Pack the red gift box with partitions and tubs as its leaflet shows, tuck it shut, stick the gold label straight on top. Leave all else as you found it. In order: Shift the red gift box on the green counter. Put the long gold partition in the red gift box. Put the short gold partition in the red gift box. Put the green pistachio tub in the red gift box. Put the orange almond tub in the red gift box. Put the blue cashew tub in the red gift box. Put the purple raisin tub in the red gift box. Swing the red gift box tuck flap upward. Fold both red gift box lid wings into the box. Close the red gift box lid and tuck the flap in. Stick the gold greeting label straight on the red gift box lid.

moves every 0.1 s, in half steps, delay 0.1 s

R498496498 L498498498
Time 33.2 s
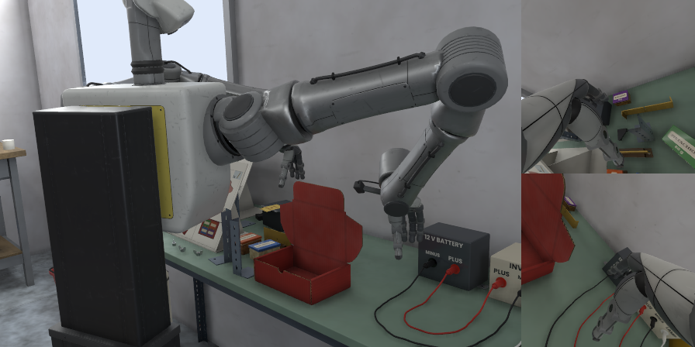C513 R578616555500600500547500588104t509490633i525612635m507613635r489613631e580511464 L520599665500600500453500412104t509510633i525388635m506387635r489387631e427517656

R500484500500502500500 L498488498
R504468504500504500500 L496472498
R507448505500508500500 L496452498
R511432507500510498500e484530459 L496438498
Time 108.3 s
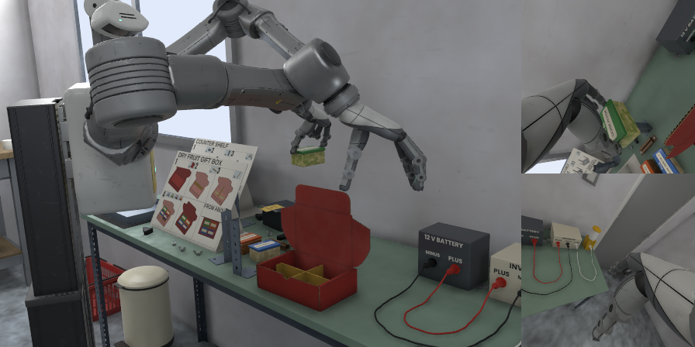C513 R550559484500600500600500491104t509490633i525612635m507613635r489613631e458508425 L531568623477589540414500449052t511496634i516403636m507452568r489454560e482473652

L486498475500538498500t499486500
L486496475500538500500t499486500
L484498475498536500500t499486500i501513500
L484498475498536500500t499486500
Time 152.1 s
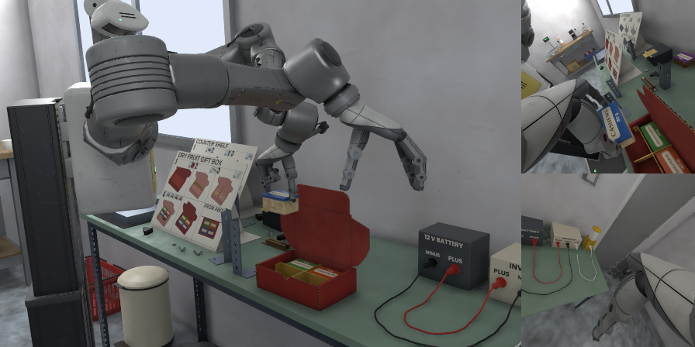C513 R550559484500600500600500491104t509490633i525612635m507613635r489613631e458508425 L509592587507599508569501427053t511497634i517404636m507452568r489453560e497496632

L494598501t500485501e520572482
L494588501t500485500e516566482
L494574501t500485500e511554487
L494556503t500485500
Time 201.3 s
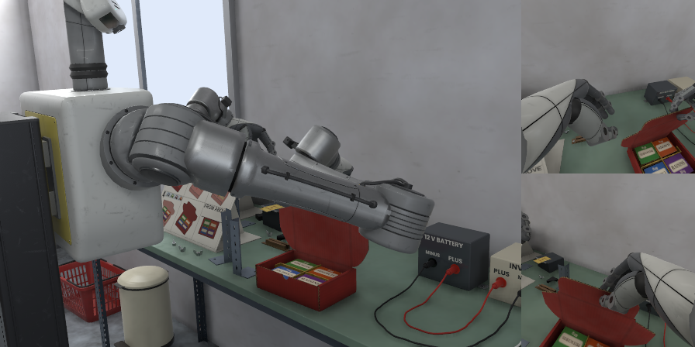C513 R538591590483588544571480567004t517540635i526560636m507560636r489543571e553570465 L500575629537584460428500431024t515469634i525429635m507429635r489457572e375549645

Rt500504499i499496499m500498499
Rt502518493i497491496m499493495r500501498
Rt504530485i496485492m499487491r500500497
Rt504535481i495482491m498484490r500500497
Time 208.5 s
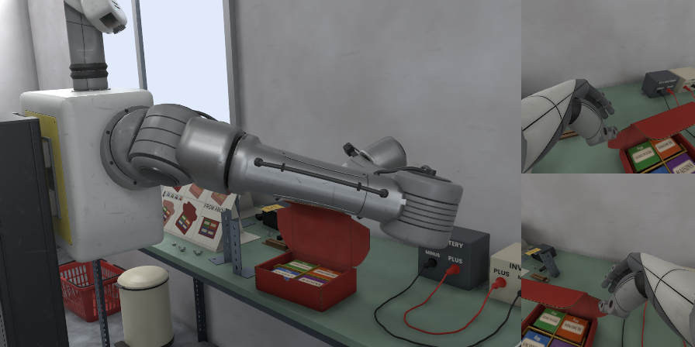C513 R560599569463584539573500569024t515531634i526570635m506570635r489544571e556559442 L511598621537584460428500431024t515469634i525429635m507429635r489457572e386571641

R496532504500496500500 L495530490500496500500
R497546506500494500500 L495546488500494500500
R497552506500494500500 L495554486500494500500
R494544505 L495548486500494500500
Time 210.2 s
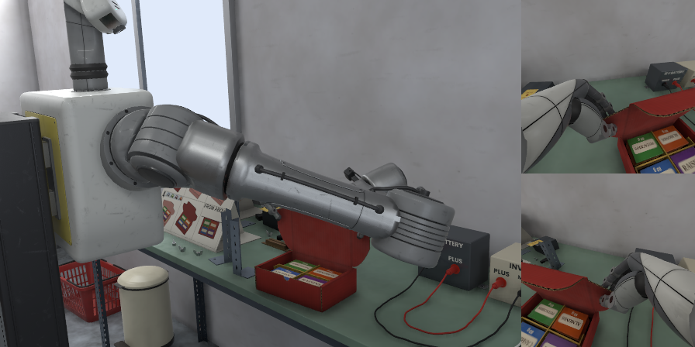C513 R559613571461584538569500572005t517540635i526562636m506561635r489544571e553567444 L510612618539584462431500428011t516464634i525436635m507437635r489457572e385581636

Rt501505500i500494500m500495500 Lt500497500i500504500m500505500
Rt500504499i499498499m500498499 Lt500497500i500504500m500505500
Rt502518492i498493496m500493495r500500498 Lt500497500i500504500m500504500
Rt504531485i496487493m499487492r500500497 Lt500497500i500505500m500501500
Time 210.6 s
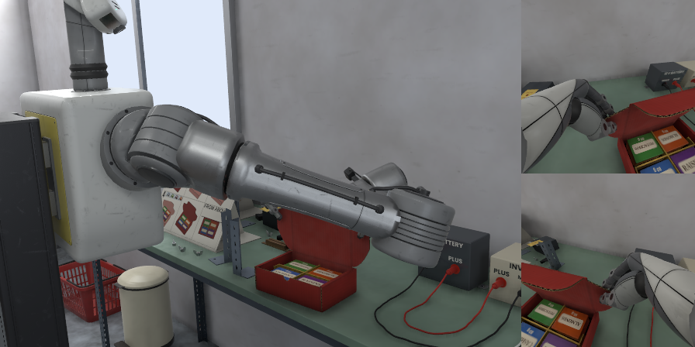C513 R559613571461584538569500572000t517542635i526558636m506558636r489544571e553567444 L510612618539584462431500428002t517460634i526441635m507443636r489457572e385581636

Rt504534481i496484492m499484490r500500497 Lt500497499i500501499m499503498
Rt504533483m499484491r500500497 Lt501484494i498506497m499509495r500499498
Rt504533483i497483492r500500497 Lt503472487i497513494m498515492r500500497
Rt503533483r500500497 Lt504468484i496516493m498517490r500500497
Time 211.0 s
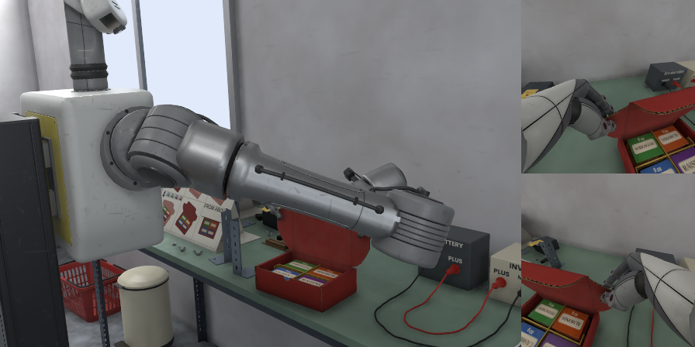C513 R559613571461584538569500572000t518544634i524558635m503557634r489544567e553567444 L510613618539584462431500428000t517458633i525443635m507444635r489456570e385582636

Rt503533482r500500497 Lt503469484r500500497
Rt503533482r500501497 Lt504468484i496516493m496517490r500500497
Rt503533482r500501497 Lt504468484r500500497
Rt503533483 Lt503468484m498518490r500499497
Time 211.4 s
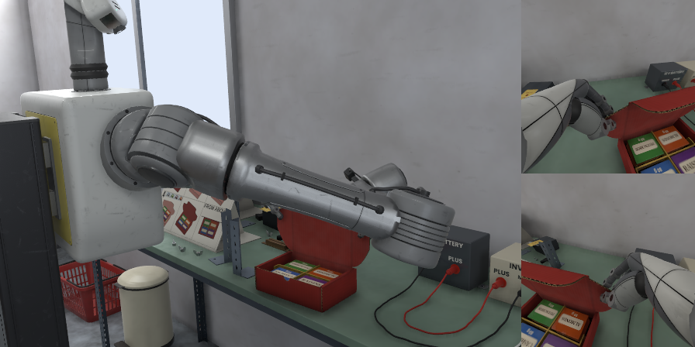C513 R559613571461584538569500572000t518544634i525558635m502557634r489544563e553567444 L510613618539584462431500428000t517457633i526444635m506445635r489457566e385582636

Rt502533483r500501498 Lt503468484r500499497
Rt502533483 Lt503468484m499517490r500499497
Rt502533483r500501499 Lt503468484r500499497
R498498496498504500500t502533483r500501499 L498498496500494500500t503468484
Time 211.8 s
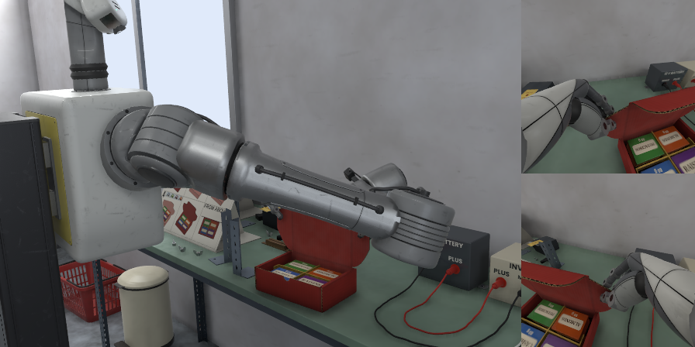C513 R559613571461584538569500572000t518544634i525558635m502556634r489545561e553567444 L510613618539584462431500428000t517457633i526444635m507445635r489455562e385582636

R495498494496514500500t501533483 L495498494498484502500t503468484r500499498
R493498493496524502500t501533483 L493498493496476502500t503468484r500499499
R493500493496530504500t501533483 L493498491496472502500t503468484i495515493
R493500493498530504500t500533483m503485491 L493500493496470502500t503467484i495514493r500499500
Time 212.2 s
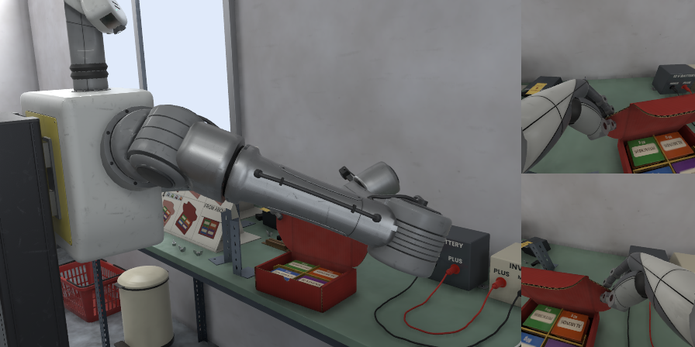C513 R559613570464584541578502563000t518544634i525557635m502557634r489546560e552571444 L509613617543584466441498419000t517458633i526444635m507445635r489454560e386585634

R493500493498530504500t500533483e489524507 L495500492496470502500t503467484
R493500493497530506500t500533483e491520511 L493500491494472505500t503468484
R489500493495528509500t500533483m499485492 L493502489490472505500t503467483
R487500491495528511500t500533483 L493502489488472505500t503467483m497518489
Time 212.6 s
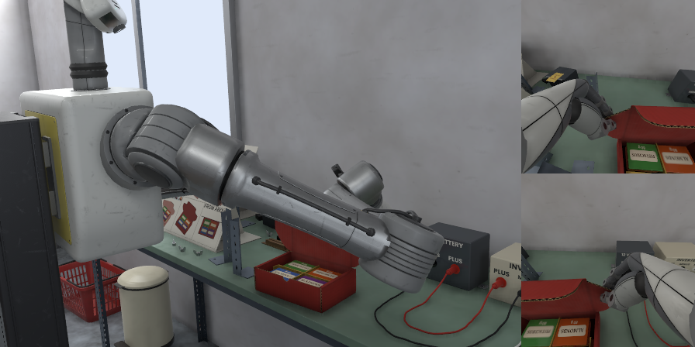C513 R558613569471584547590507544000t518544634i525557635m508559635r489546560e549577445 L508612616548583473460493408000t517458633i523445634m508444635r489453560e390592630

R487500493495526513500t500533483 L493502487488472503500t503467484m497519489
R486500495497524512500t500533483i497485493 L495502484488474503500t503467484e529518485
R486500495497524512500t500533483 L497502484486476503500t503467483i499512494
R484500495497522514500t500533483 L499502486486478501500t503467483
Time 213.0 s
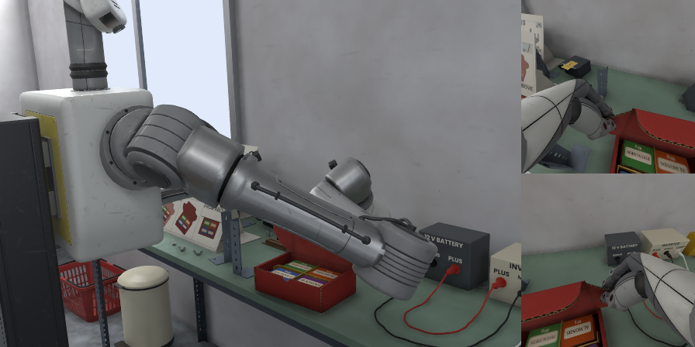C513 R556613568474583550596515525000t518544634i527556634m508559635r489546560e548581447 L507613614552582476480485403000t517458634i523445634m508444636r489453560e395597626

R484500497499522516500t500533483i494486494 L499502484484478499500t503467483
R484500499501518514500t500533483 L501502484486480499500t502466483i498511495
R488500501501510508500t500533483 L501502490492490501500t502466483
Rt500533483i497485493 Lt502466483
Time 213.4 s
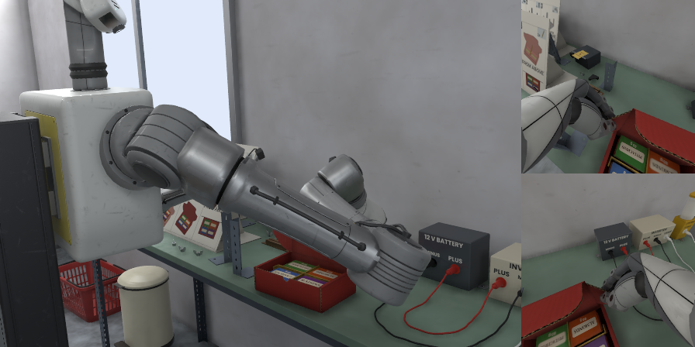C513 R553613568474580554596524511000t517544634i524557635m508559634r489546560e546584450 L507613612555580477494476403000t517458634i524446634m507444635r489453560e399601622

Rt500533483 Lt502466483
Rt500533483 Lt502466483
R494502499500502504500t499521491i500490496m499490496 L501502494496498498500t501479491i499507497m498512494
R488502497503510508500t500504499i500498500m500498500 L501502488492490497500t500496499i500501500m500502499
R482504498505516510500t500499500i500501500m500501500e490516505 L498504480491482495500t500501500i500499500m501500500
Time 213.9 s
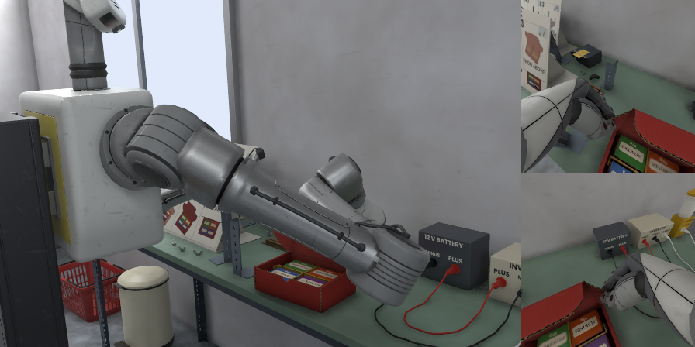C513 R553613568474580554596525509000t517544634i523557635m508558634r489546560e545584450 L507613612555580476495475403000t517459634i524446634m507444635r489453560e400601621

R478504496507520509500e487522507 L498504476491478493500m501499500
R474506496509522507500t500500499i500501499m500501499e480530506 L500506474495478490500i500499500m500499500
R472506497510522501500i500501500m500501500 L500506474499478490500t500500499i500499500m500499500
R472506497512520497500 L499506472503480490500i500499500m500499500
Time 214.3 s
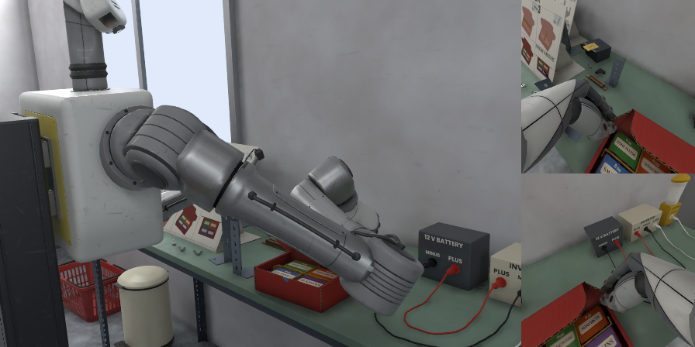C513 R550614567478576561595531496003t517541634i523559635m508560634r489546560e543589451 L506613608563576481509470405002t517461634i524444634m508442635r489453560e402607616

R472508499512518497500i499500500 L499508470505482489500e514522473
R472508501510518495500 L501508472507482489500
R472510501509516493500i499498499 L502508474507484489500t500501501i501497501m499500500r500502505
R472512501511512493500 L502510476507486489500t500498500i501499500m499502499r500503511
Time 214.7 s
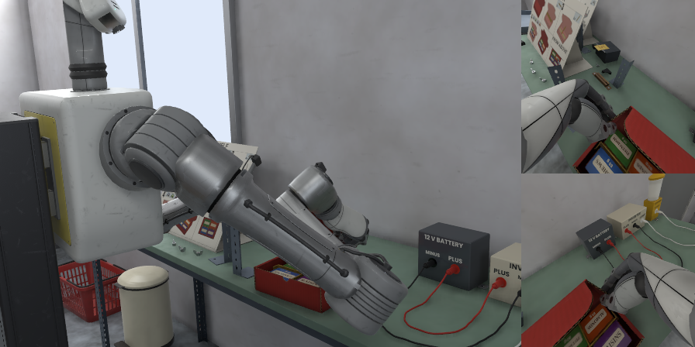C513 R545614566491571570594529483004t517541634i523561635m508561635r489546560e537597452 L506614603570571494521472406004t517462633i524442635m508441635r489453560e404612609

R476514500511510493500i502499499m499499500r500497511 L502512478509490489500t501492498i500503499m499504498r500502507e501522466
R476514502513508491500t500506498i502496499m499497499r500497510 L502512478509492487500t501487495i499507497m499507497r500499500e494526460
R476516500515506489500t501512496i501493498m499494498r500499504 L502514476511496485500t501488496r500500497e488530453
R476520498515502489500t502517494i499490497m499492496r500500497 L500520476513498485500t501488496i499509497m499508496r500500497e475532446
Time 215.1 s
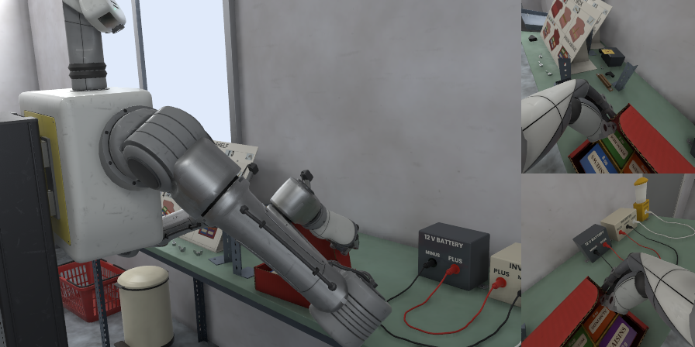C513 R542616566502565576594524477006t517541634i524563635m507562635r489543568e530604452 L505616600576565506528476407004t517460633i525440635m507440635r489456568e404617602

R476524496519498486500t501515494m499491496 L498524476516500482500t501484494i498511496m499511495r500499497e461530445
R475528494521496484500t501514495r500500497e450538462 L496528476518504482500t501482494r500499497e451526450
R477530494519494484500t501513496r500501497e436548462 L494530478516506482500t501482493i498511496r500499497e448522459
R481528494517494484500t501513496r500501497e436542464 L494528482514506483500t501482493r500499497e451512474
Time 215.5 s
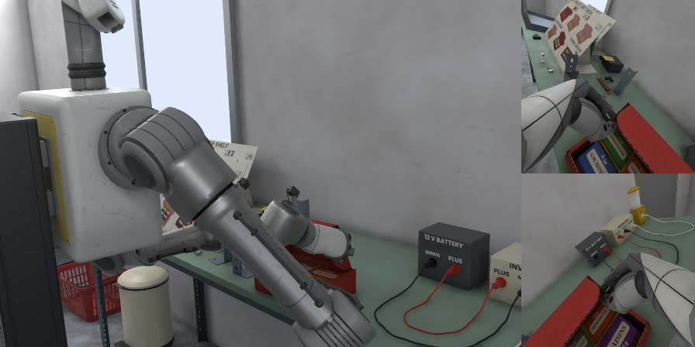C513 R539619563512554583596516476004t517543633i525563636m507562635r489543565e522610445 L503619597582554516529484406004t517459633i525439635m506440635r489455564e396624591

R489526493515494487500t501513496r500501497e447530465 L493526491513506485500t501483494e456504484
R493522495511494491500t501511496m499491496r500501498e463518471 L493522495509506489500t501484494e463502487
R494514499t501510496i499491497m499493496 L498514496t501485494i498509497
Rt501508497i499492497m500494497r500502499 Lt501486495
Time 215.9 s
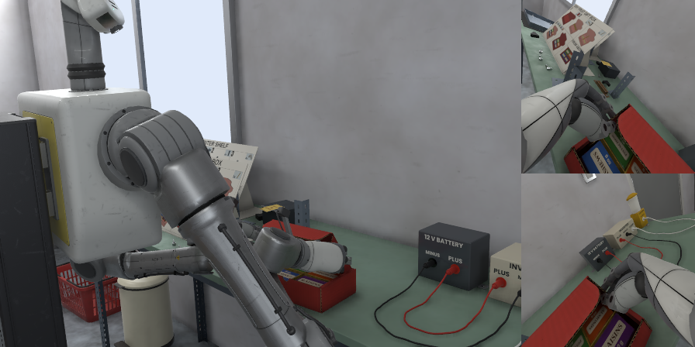C513 R537623560516544588597509478003t517543633i525562635m507562635r489545561e511617438 L500623595588543521527491404002t517459633i525440635m506440635r489454561e386626585

Rt501508497 Lt501486495i499508497
Rt501510497i498491497 Lt501487495m500510495
Rt501506498i499495498m499496498 Lt501487496i499507498
Rt500501500i500499500m500499500r500499500 Lt501487496
Rt500499500i500501500m500501500 Lt501487496
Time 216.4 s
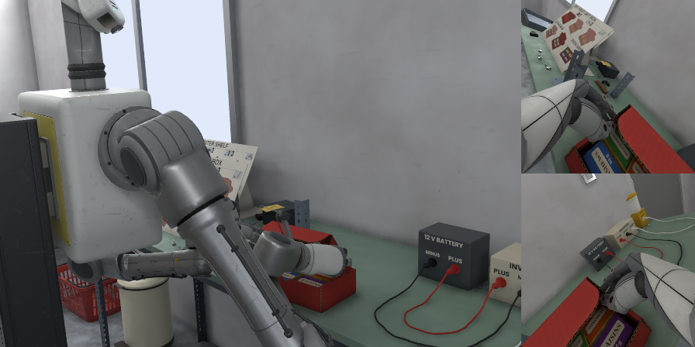C513 R537624560516543589597509479003t517542633i525562635m507561635r489547560e510617437 L500624595588543521527491404003t517459633i526440635m507440635r489454561e385626585

Lt501487495
Rt500499500i500501500m500501500 Lt501487495
R496502504500498500500m500502500 Lt501487495
Rt499496500i500503500m500505500 Lt501487495
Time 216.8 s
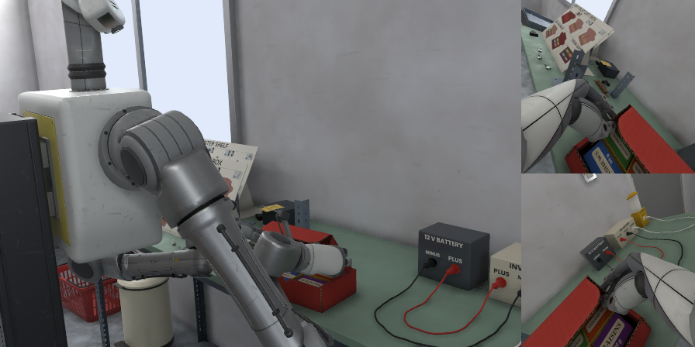C513 R537624560515543589597509479007t517541633i526564635m507563635r489546560e510617437 L500624595588543521527491404002t517459633i526440635m508440635r489454561e385626585

Rt499491500i500508499m500508500r500499505 Lt501487495
Rt498488500i500512499m500510500r500499506 Lt501487496
Rt498487500i499516499m500511500r500499506 Lt501487496
Rt498487501i500512501m500511501r500499506
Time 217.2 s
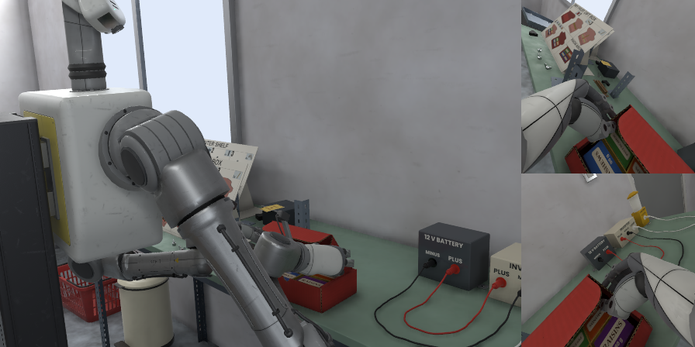C513 R537624561515543589597509480027t515530634i526575635m507573635r489545565e510618437 L501624595588543520527491404002t517459633i526441635m508440635r489454561e386626585

Rt498488501i500509501m500511501
R500498498t498490500i500506500m500509500r500499503
Ri500503500
hold
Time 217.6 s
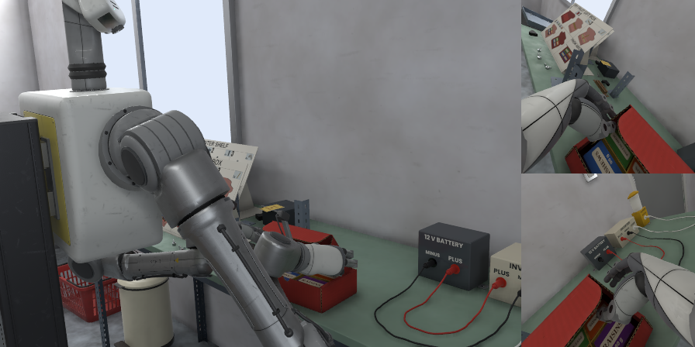C513 R537624561514543589598509480054t513516634i525587635m507586635r489543571e510617437 L501624595588543520526491404002t517459633i526441635m508440635r489454561e386626585

hold
R497496492
R494488476e478508480
R492478457e468508463
R489468441498498498500e485494447
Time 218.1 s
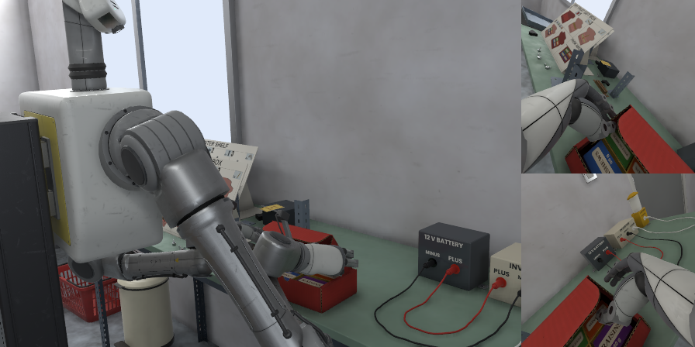C513 R536623559514543589598509480057t513515634i525587635m507587635r489543571e508618435 L501624595588543520526491404002t517459633i526441635m508440635r489454561e386626585

R487464441492492497500
R489466467484484495500
R489472491477478494500
R488476505473476492500
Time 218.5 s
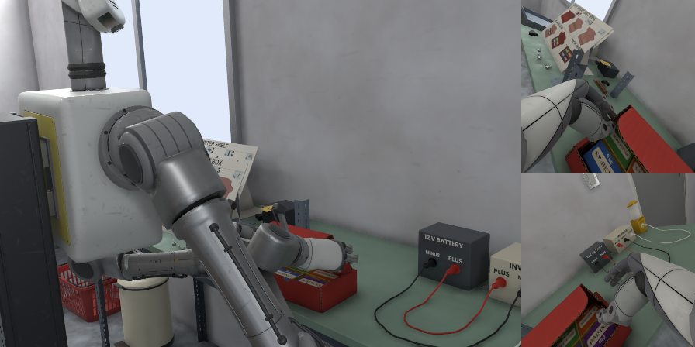C513 R534617548510549587599506486057t513514634i525587635m507587635r489543571e510614425 L501624595588543520526491404002t517459633i526441635m508440635r489454561e386625585

R489478507471476493500
R489478509473476492500e566456522
R491478511473476492500e567452526
R495476514473476492500e563450532
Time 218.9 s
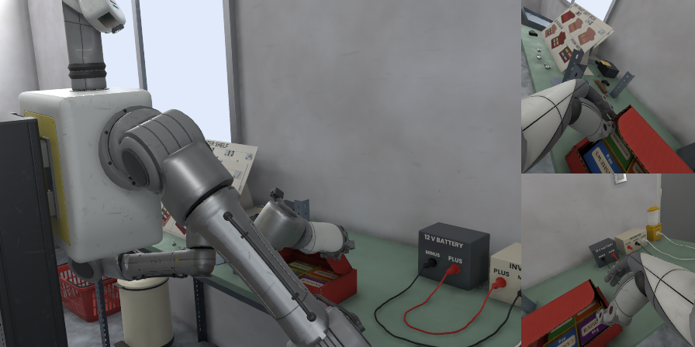C513 R531613549498565576600499503057t513514634i525587635m507587635r489543571e522606428 L501624595588543520526491404002t517459633i526441635m508441635r489454561e386626585

R496476518473474492500e562448538
R498474522473474492500e560446543
R500474522473476492500e557444547
R500474522473476492500e553442549
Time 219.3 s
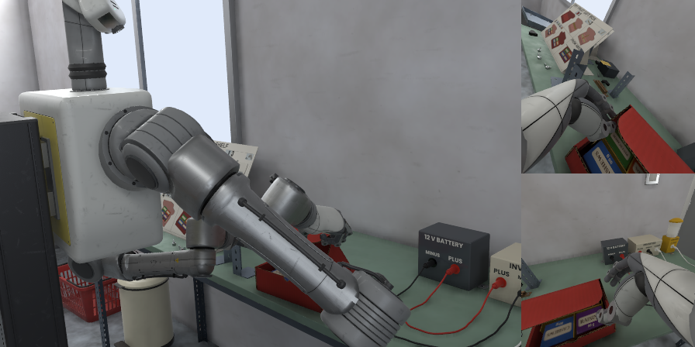C513 R530609553490579560597496522057t513514634i525587635m507587635r489543571e536595436 L501624595588543520526491404002t517459633i526441635m508441635r489454561e386626585

R498476522473476494500e549442550
R498476522473476492500e543440552
R498474524473476492500
R498474524473476492500
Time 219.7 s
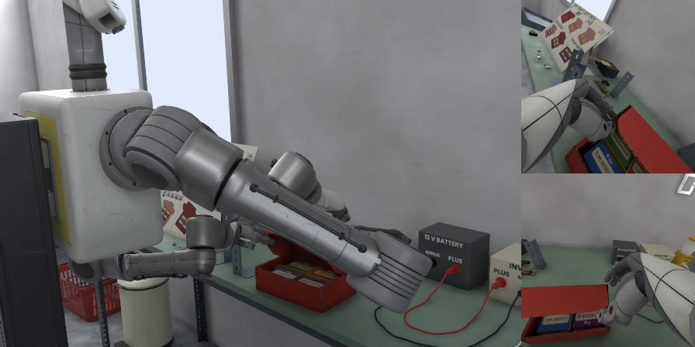C513 R530604557485590541592497540057t513514634i525587635m507587635r489543571e546583447 L501624595588543520526491404002t517459633i526441635m508441635r489454561e386626585

R500476524473476492500
R498476524473476492500
R498476522473476492500 Lt504487495m498510495
R496476522475476494500e519436552
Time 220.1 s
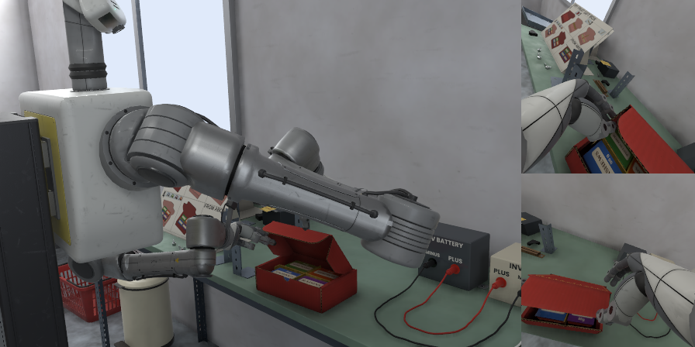C513 R530600561485597518583502556057t513514634i525587635m507587635r489543571e553571459 L501624595588543520526491404002t517459633i526441635m508441635r489454561e386626585

R496480524475476494500e517430553
R496484526475476492500e509440557
R492500527479480494500e501464554
R486528525487488495500 Lt504486495m500509496
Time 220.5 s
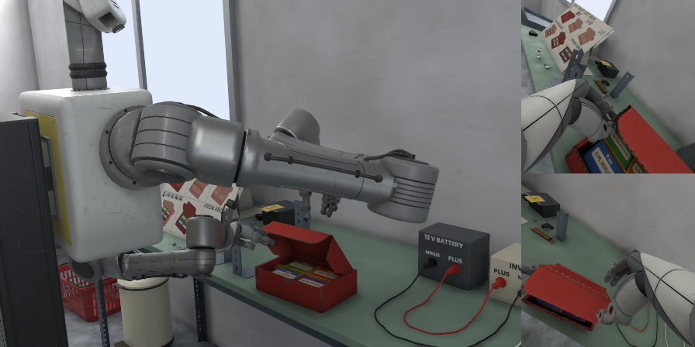C513 R530596566489599497572511569057t513514634i525587635m507587635r489543571e556557470 L501624595588543520526491404002t517459633i526441635m506441635r489454561e386625585

R486542521494496499500
R489538515 Lt504486495
R493526509502500500500 Lt504486496m499509496
R494512503 Lt504486496
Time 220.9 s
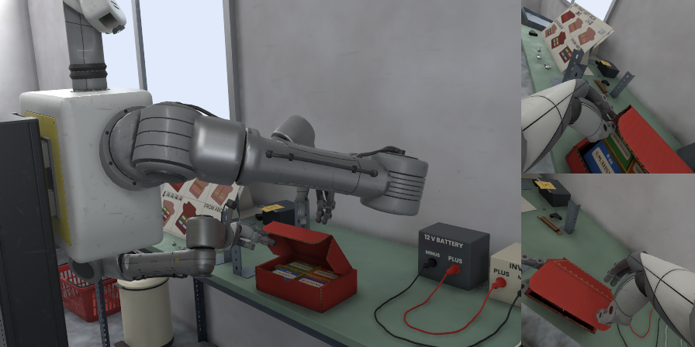C513 R528603571490599489568515572057t513514634i525587635m507587635r489543571e554559478 L501624595588543520526491404002t517460633i526441635m507441635r489454561e386626585

Lt504486496i498506498
Lt504486495
Lt504486495
R500506498496500502500 Lt504486495
